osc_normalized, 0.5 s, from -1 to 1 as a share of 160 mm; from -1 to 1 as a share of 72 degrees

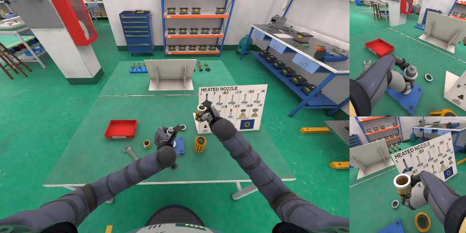R 557 -132 211, 48 51 -71, 73 -68 0, 30, tips 15 24 124, 23 69 125, 6 69 125, -10 43 56, -22 41 51. L 495 23 142, 56 -43 -71, -61 -79 0, 31, tips 15 -24 124, 24 -69 125, 6 -70 125, -10 -43 56, -22 -42 51. Base. Head 0 48. Camera 129 0 684, 67 0 -74, 0 -100 0

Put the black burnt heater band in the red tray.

[0.000, 0.000, 0.000, 0.000, 0.000, 0.000, 0.68, 0.000, 0.000, 0.000, 0.000, 0.000, 0.000, 0.000, 0.000, 0.000, 0.000, 0.000, 0.000, 0.000, 0.000, 0.000, 0.002, 0.001, 0.251, 0.000, 0.000, 0.000, 0.67, 0.000, 0.000, 0.000, 0.000, 0.000, 0.000, 0.000, 0.000, 0.000, 0.000, 0.000, 0.000, 0.000, 0.000, 0.000, 0.000, 0.000, 0.000, 0.000, 0.000]
